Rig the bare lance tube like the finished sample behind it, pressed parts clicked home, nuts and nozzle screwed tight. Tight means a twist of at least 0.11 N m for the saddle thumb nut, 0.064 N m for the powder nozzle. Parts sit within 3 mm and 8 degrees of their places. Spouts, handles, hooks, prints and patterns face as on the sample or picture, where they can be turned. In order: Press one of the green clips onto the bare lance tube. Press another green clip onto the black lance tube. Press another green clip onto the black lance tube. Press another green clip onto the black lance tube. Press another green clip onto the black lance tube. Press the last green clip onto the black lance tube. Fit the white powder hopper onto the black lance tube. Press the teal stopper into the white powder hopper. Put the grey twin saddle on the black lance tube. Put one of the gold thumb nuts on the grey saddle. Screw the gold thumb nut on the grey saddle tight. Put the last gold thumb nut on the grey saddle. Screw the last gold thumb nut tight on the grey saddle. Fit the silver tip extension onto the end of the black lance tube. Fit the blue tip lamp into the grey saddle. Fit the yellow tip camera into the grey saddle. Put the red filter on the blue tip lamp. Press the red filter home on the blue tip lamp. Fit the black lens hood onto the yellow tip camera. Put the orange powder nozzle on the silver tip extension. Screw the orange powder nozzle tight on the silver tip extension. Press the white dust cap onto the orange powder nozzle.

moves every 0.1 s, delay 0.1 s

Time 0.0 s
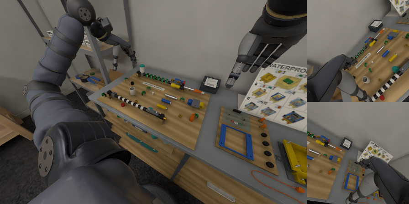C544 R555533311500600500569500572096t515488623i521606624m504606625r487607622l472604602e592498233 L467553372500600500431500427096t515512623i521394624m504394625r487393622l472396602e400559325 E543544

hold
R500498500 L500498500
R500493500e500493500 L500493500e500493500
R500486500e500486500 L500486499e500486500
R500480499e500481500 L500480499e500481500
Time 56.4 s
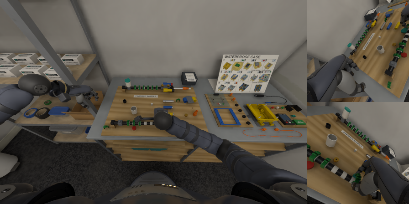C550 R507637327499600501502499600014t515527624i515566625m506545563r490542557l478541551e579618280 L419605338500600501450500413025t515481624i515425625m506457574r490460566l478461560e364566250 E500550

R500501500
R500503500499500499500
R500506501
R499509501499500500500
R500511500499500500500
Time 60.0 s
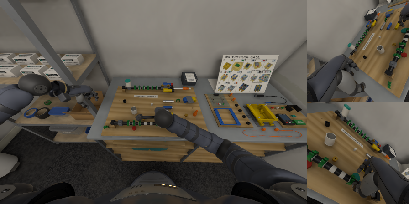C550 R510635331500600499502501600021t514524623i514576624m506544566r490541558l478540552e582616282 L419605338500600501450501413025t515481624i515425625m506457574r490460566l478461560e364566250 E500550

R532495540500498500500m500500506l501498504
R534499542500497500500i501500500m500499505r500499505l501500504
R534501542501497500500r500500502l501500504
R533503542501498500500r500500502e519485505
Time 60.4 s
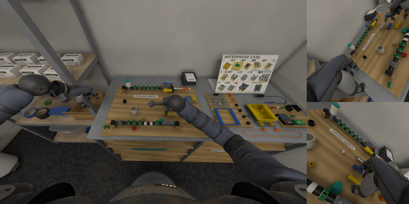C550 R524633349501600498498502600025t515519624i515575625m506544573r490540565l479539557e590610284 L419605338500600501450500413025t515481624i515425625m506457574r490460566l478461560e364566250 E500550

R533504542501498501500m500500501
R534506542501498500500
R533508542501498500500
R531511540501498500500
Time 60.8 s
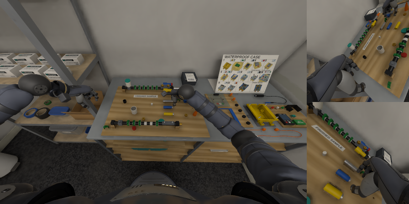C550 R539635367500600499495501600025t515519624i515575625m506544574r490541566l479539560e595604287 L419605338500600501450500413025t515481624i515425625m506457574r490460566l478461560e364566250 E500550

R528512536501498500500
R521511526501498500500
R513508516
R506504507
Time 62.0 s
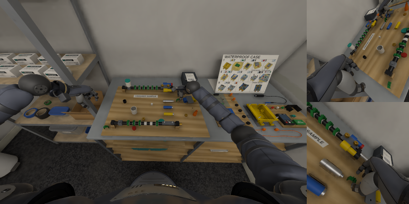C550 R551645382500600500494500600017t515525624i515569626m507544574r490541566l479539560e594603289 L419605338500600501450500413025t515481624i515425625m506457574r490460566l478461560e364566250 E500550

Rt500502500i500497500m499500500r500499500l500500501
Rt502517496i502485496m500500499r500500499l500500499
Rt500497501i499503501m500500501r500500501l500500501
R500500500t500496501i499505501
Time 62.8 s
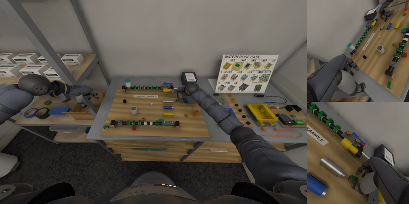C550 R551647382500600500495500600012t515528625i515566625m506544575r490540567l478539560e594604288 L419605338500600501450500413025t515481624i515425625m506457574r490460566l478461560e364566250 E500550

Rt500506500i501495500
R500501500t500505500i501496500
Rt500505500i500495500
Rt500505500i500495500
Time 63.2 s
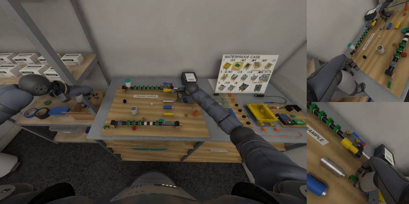C550 R551647382500600500495500600003t515535625i516561625m506544575r490540567l478539560e593604288 L419605338500600501450500413025t515481624i515425625m506457574r490460566l478461560e364566250 E500550

R500498499t500503499i500497499r500500499l500500499
R500494499t501507497i501494497m500500498r500500498l501500498
R498488498500498500500t501511496i502490496m500500497r500500497l501500497
R494482494500495500500t501511496i502490496r500500497
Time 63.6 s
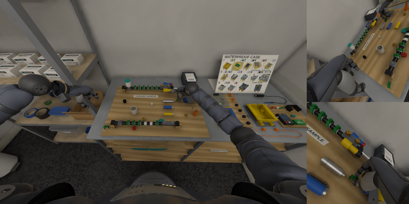C550 R551647381500600500495500600000t515536625i516559625m506544574r490540566l478539559e594604288 L419605338500600501450500413025t515481624i515425625m506457574r490460566l478461560e364566250 E500550

R487480486500488500500i502489497m500500497r500500497l501500497
R479481478500481500500m500500497r500500497
R473484471500477500500m500500497r500500497l501500498e513494496
R470488467499475500500m500500497r500500497l500500498
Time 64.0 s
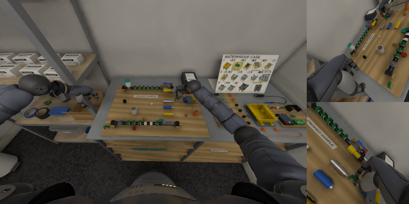C550 R543638374500600500474500596000t515537624i517559625m506544570r490540562l479539556e599601287 L419605338500600501450500413025t515481624i515425625m506457574r490460566l478461560e364566250 E500550

R467490466499473500500
R466492465500473500500m500500497r500501497l500500498
R466493465500473501500
R466494465499473501500m500500497r500501498l500501498
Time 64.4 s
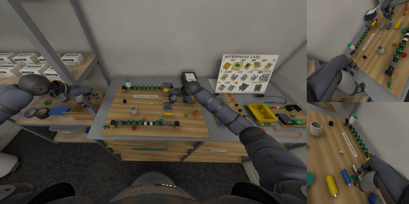C550 R529633359501600501438500579000t515537624i517559625m507544567r490540559l479539553e601600286 L419605338500600501450500413025t515481624i515425625m506457574r490460566l478461560e364566250 E500550

R466495465499474500500
R466496465499474500500m500500497r499501498
R466497466499473500500
R467498466499473500500m500501498l500501499
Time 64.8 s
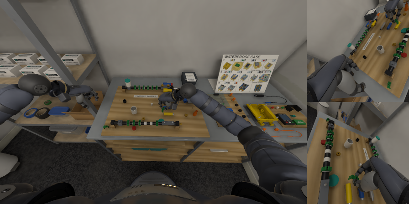C550 R514631344500600500413500548000t515537624i517559625m507544564r490541557l479540552e597600289 L419605338500600501450500413025t515481624i515425625m506457574r490460566l478461560e364566250 E500550

R469501467500474501500t502510497r500502499
R471503470500476501500
R477504476499480500500
R484503484499486500500
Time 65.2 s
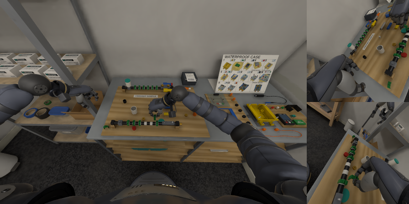C550 R502632332500600500401500516000t515537624i517559625m507545562r490543556l478541551e592601291 L419605338500600501450500413025t515481624i515425625m506457574r490460566l478461560e364566250 E500550

R492503491500492500500
hold
hold
R500500500499501501500
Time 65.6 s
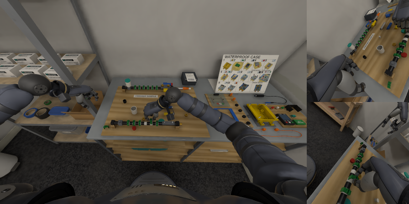C550 R498633328500600500400500502000t516537624i517559625m507545562r490543556l478541551e589602293 L419605338500600501450500413025t515481624i515425625m506457574r490460566l478461560e364566250 E500550

hold
R501501501499502501500
R502503501499503502500
R502505501499503503500
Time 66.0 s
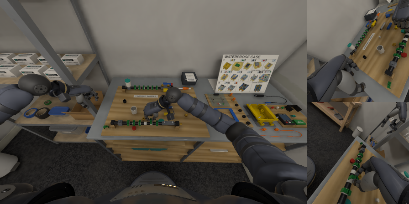C550 R498633328499600499400499504000t516537624i517559625m507545562r490543556l478541551e590603292 L419605338500600501450500413025t515481624i515425625m506457574r490460566l478461560e364566250 E500550

R502506501500503503500
R501508500
R500510500
R500510500
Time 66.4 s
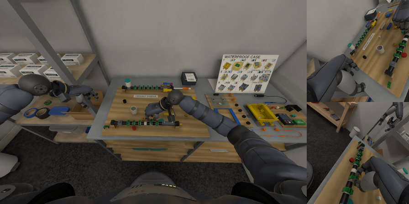C550 R498636328496600498400496508000t516537624i517559625m507545562r490543556l478541551e591604290 L419605338500600501450500413025t515481624i515425625m506457574r490460566l478461560e364566250 E500550

R500507500
R500505500
hold
hold
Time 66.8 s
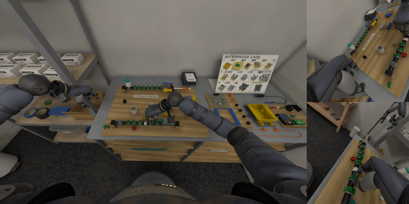C550 R498639328496600498400496508000t516537624i517559625m507545562r490543556l478541551e591605289 L419605338500600501450500413025t515481624i515425625m506457574r490460566l478461560e364566250 E500550

hold
Rt500505498i500495498
R500499500t500501500i500499500
Rt500498500i500502500
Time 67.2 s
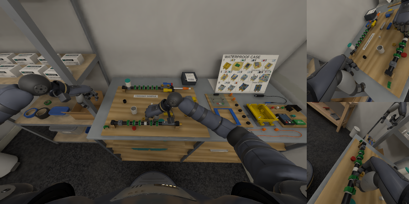C550 R498639328496600499400496508000t515536624i516559625m507545562r490543556l478541551e591605289 L419605338500600501450500413025t515481624i515425625m506457574r490460566l478461560e364566250 E500550

Rt500497500i500503500
Rt500496500i500504500
R500499500t500492500i499508500m500500502r500499502l500499502
R500496500500501500500t500485500i499513500m500497504r500496503l501497503
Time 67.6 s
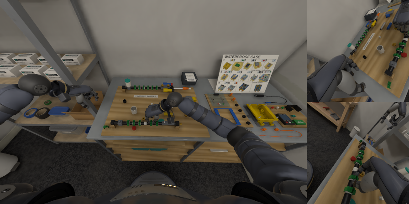C550 R498639328496600499400496508005t515534624i516562625m507545562r490543556l478541551e591605289 L419605338500600501450500413025t515481624i515425625m506457574r490460566l478461560e364566250 E500550

R500491500500502500500m500498508r500499505l501498505
R501489500500506500500m500499509r500499503
R501489500499512500500t500493500r500501505
R500493499499519500500t500497500m500501504r500499505l500500502
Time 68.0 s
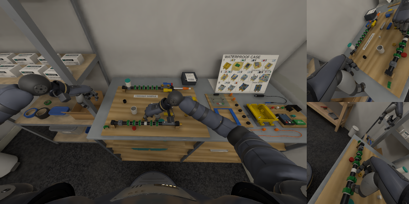C550 R498636328496600499401496512023t515521624i515574625m507543570r490541560l479539555e591604289 L419605338500600501450500413025t515481624i515425625m506457574r490460566l478461560e364566250 E500550

R500497499500524499500t500499500r500499505
R500499499500527499500r500500502l500500502
R499500499500528499500t500501500r500500501
R499501500500528499500l501500502
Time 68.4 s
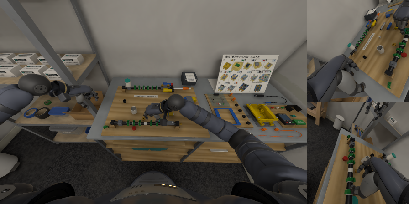C550 R498634328496600499410497544026t515518624i515575625m507544574r490540565l478539557e591607286 L419605338500600501450500413025t515481624i515425625m506457574r490460566l478461560e364566250 E500550

R499501500500528499500
R500501500499528499500
R500500499500528499500
R500500499500528499500
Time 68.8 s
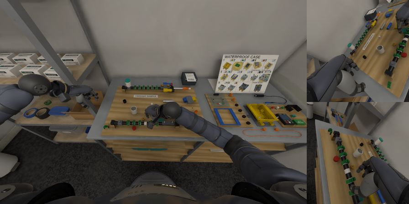C550 R498634328497600500436499577026t515519624i515575625m507544574r490540566l479539559e586613282 L419605338500600501450500413025t515481624i515425625m506457574r490460566l478461560e364566250 E500550

R499501499500527499500
R499501500500527499500
R499502500499527499500
R499504500499524499500
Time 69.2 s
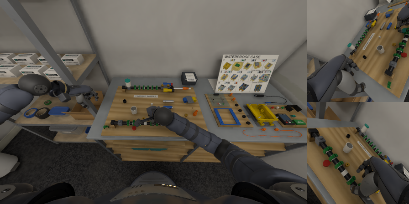C550 R498635328499600500478499598026t515519624i515575625m507544574r490540566l479539559e573620280 L419605338500600501450500413025t515481624i515425625m506457574r490460566l478461560e364566250 E500550

R500508500500519499500e483504498
R500513500500511499500
R500516500500505499500
R500515500
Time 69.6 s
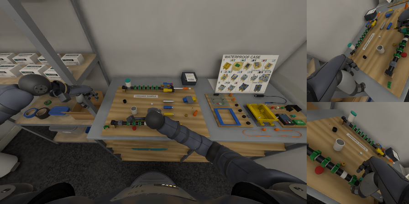C550 R498638328500600500501500600026t515519624i515575625m507544574r490540566l479539559e568622278 L419605338500600501450501413025t515481624i515425625m506457574r490460566l478461560e364566250 E500550

R500510500
R501505500
hold
hold
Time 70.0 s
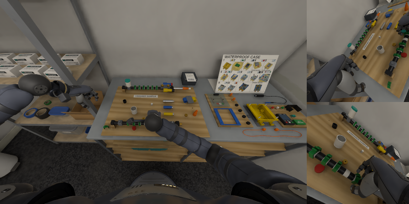C550 R498643328500600500502500600026t515519624i515575625m507544574r490540566l479539559e568623277 L419605338500600501450500413025t515481624i515425625m506457574r490460566l478461560e364566250 E500550

hold
R500501500t500505500i500495500
R500502500
Ri500495500
Rt500504500i500495500
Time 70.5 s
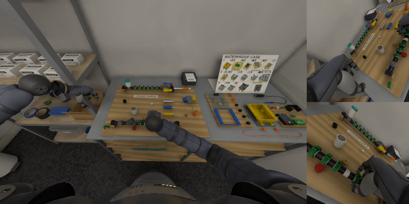C550 R498643328500600500502500600019t515523624i515570626m507544574r490540566l479539559e569623276 L419605338500600501450500413025t515481624i515425625m506457574r490460566l478461560e364566250 E500550

Ri500495500
R500500499t500503500i500495500
Rt500504500i500499500
R500502498t500501500i500497499
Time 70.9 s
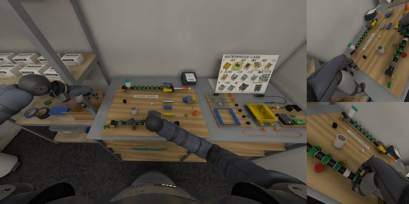C550 R498643328500600500502500600015t515525624i515567626m507544574r490540566l479539559e569623276 L419605338500600501450500413025t515481624i515425625m506457574r490460566l478461560e364566250 E500550

R500504498t501520494i503478492m500500499r500500499l500501499
R501507499t504538483i507460480m500500497r500500497l500500498
R501509499t507549472i511451468l501500497
R501511499i511452470m500500497r500500497l501500497
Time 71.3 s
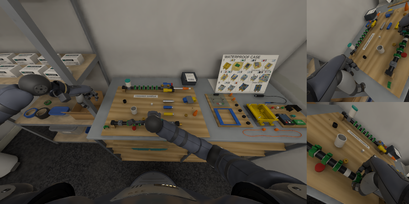C550 R498644328500600501502499600012t515528624i515565625m507544572r490540564l479539558e569623276 L419605338500600501450501413025t515481624i515425625m506457574r490460566l478461560e364566250 E500550

R501514499i511452469m500500497r500500497
R502515500i511451470m500500497r500500497l500500498
R502516501m500500497r500500497l500500498
R502517502
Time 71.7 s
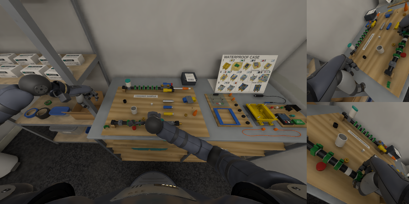C549 R498645328499600502502498600009t515533622i515570624m507544568r490540561l479539555e569624276 L419605338500600501450501413025t515481624i515425625m506457574r490460566l478461560e364566251 E500550

Rt506542475m500500497r500501497l500501498
hold
hold
R502511502t503523491i505471491 L501507501499496500500t500496500i500504500
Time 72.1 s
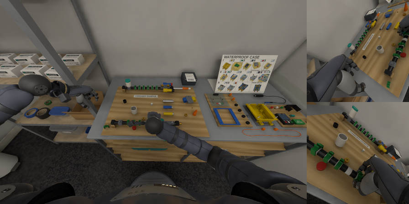C549 R497646328499600502502498600009t515533622i515570624m507544565r490541558l479540553e569624276 L419605338500600501450501413025t515481624i515425625m506457574r490460566l478461560e364566252 E500550

R501508502t501500500i500499500m500500501r500499501l500499501 L503514498499491500500
R501505501t500499500i500501500 L505526494499484500500t500496500
R500503499t500499500i499504500 L507535489500478500500t500496500i500504500
R500497499t500498499i500504500m500500501 L509542484500474500500
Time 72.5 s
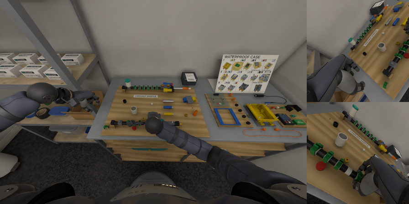C550 R498646327500600500502500600013t515530623i515571624m507544566r491540559l479539553e569624275 L420613335500600500466499406019t515477624i515429625m506457574r490460566l478461560e363565248 E500550

R500489500i500504500 L509545482500473500500t500497500i500504500
R502480500t500498500 L509545484501474500500t500501500i499500500
R505474501499499500500t500492501i500501500m500500503r500500502l501500502e501493512 L508542486501476500500t501487497i501513497m500500499r500500498l500500499
R514471503499496500500t500492502i500499501m500500505 L506533490500481500500t500498500i500502500m500499500r499500500l501500500
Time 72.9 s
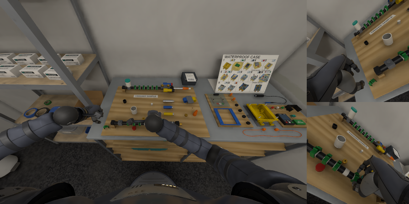C550 R499638326500600500502500600018t515527622i514576624m507544567r491540559l479539554e569622278 L424635327500600500508500400013t515474624i515433625m506457574r490460566l478461559e367578247 E500550

R525471504500493500500t500492502m499500506r499501504l500501504 L504522494500488500500t501486496i502514496m500500499r500500499l500500499
R536473505500491500500r499500504l500500504 L502510497500494501500t503472489i505526488m500500497r500500497l501499498
R543475506500489500500m500500503r500501503 Lt500496499i500505499m499500500r500500499l500499500
R546477507500489500500m500500502r500500502 L500499500500500500500t499512504i498487505m500500501r500500501l500500501
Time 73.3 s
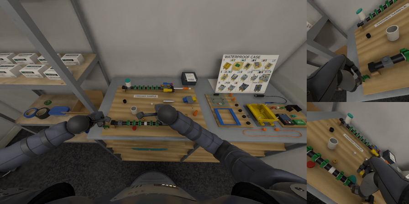C550 R510628328500600500491500600025t515519624i514575625m506543573r490540563l479539558e577619280 L425641325500600500520500402000t516458620i517449620m506457572r490460564l479461558e369585247 E500550

R546479508500489500500r500500502l500500501e548481494 Li498486505
R546480508500489500500
R547481507500488500500
R548482507500488500500
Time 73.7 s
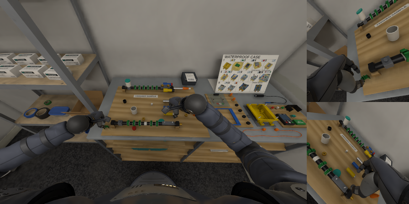C550 R530618331500600500474500597025t515519624i514575625m506543574r490540566l478539559e597611277 L425640325500600500520500402011t515472624i515435626m506457574r490460566l478461559e369584247 E500550

R549483507500489500500
R549485507500489500500
R548486508500488500500
R547488508500488500500
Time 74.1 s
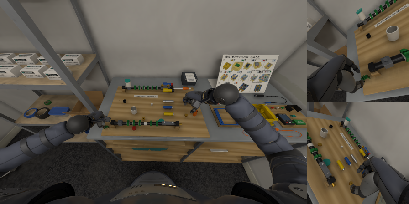C550 R552611335500600500458500591025t515519624i515575625m506543574r490540566l478539559e615600268 L425640325500600500520500402011t515472624i515435626m506457574r490460566l478461559e369584247 E500550

R544492507500489500500
R534496505500491500500
R521498503500494500500
R510500502500497500500 L500501500
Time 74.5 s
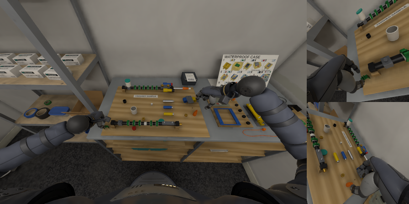C550 R569608337500600501444499583025t515519624i515575625m506543574r490540566l478539559e627589258 L425640325500600500520500402011t515472624i515435626m506457574r490460566l478461559e369584247 E500550

hold
hold
hold
L500503500
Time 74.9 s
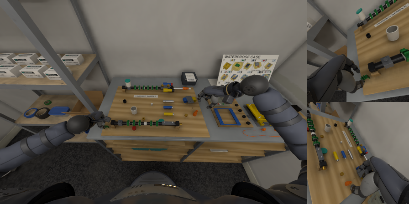C550 R570608337500600500443500582025t515519624i515575625m506543574r490540566l478539559e627589258 L425641325500600500520500402011t515472624i515435626m506457574r490460566l478461559e369585247 E500550

L500506500
L500511500
L500514500
L500513500
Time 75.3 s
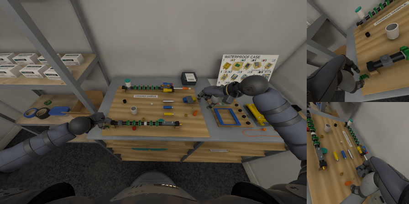C550 R570608337500600500443500582025t515519624i515575625m506543574r490540566l478539559e627589258 L425644325500600500520500402011t515472624i515435626m506457574r490460566l478461559e369586247 E500550

L500508500
L500504500
hold
hold
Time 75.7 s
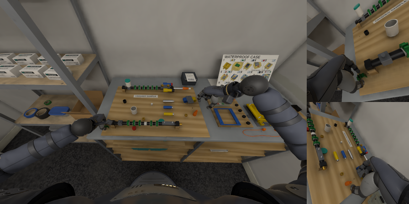C550 R570608337500600500443500582025t515519624i515575625m506543574r490540566l478539559e627589258 L425647325500600500520500402011t515472624i515435626m506457574r490460566l478461559e370588247 E500550

hold
Lt500494500i500506500
L499501500
Lt500494500i501506500
Lt500495500i501506500
Lt500495500i501506500
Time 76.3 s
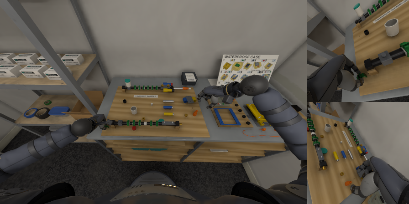C550 R570608337500600500443500582025t515519624i515575625m506543574r490540566l478539559e627589258 L425648325500600500520500402003t515467625i516441626m506457574r490460566l478461559e370588246 E500550

L500499500t500499500i500504500
L500496500t500495498i501506498
L501491500t500491497i501509496m500500497r500500497l501500498
L502481500500501500500t501487495i502511495
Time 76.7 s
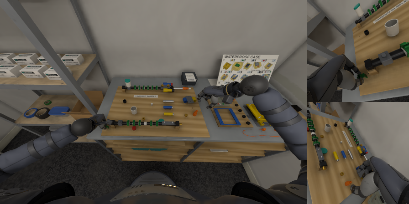C550 R570608337500600500443500582025t515519624i515575625m506543574r490540566l478539559e627589258 L425646325500600500520500402001t515466625i516443626m506457574r490460566l478461559e370587247 E500550

L504473500500503500500t501488496m500500497r500500497l501499497
L511470501500509500500t502487496i502512496m500500497r500500497l501500497
L519471501500517500500m500500497r500500497
L527475501500524500500m500500497r500500497l500500498
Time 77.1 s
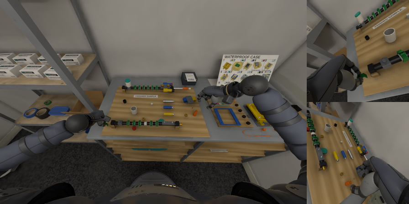C550 R570608337500600500443500582025t515519624i515575625m506543574r490540566l478539559e627589258 L427637325500600500513500401000t515465624i516443625m506457570r490460562l479460556e369584248 E500550

L533481501500528500500
L536486501500529500500m500500497r500499497l500500498
L537490502500530499500e507506519
L538493502500530499500m500500497l500499498e510508523
